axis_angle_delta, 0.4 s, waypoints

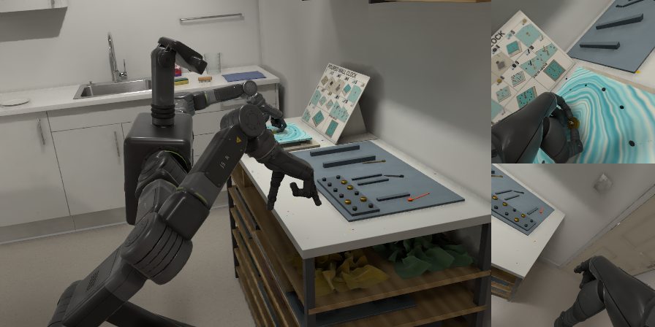R 339 -337 187, 0 0 -100, 100 0 0, 65, tips 15 -9 124, 15 99 126, 7 44 74, -10 40 66, -21 39 60. L 428 653 36, 0 -1 -100, -99 17 0, 10, tips 17 -30 106, 18 -64 108, 7 -45 63, -10 -42 56, -22 -42 51. Base. Camera 181 -1267 645, 6 93 -36, 99 -9 -7

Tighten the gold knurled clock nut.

right position: 0.1 0.0 0.0; gripper: 6.5; thumb: 0.0 0.0 0.0; index: 0.0 0.4 -0.1; middle: 0.0 0.0 -0.1; ring: 0.0 0.0 -0.1; little: 0.0 0.0 0.0
left position: 0.2 -0.1 0.0; rotation: 0.00 -0.01 -1.00 24.9; gripper: 0.0; thumb: 0.1 -0.9 -0.4; index: 0.2 1.0 -0.4; middle: 0.0 0.0 0.0; ring: 0.0 0.0 0.0; little: 0.1 0.1 0.1
base: 0.0 0.0 0.0
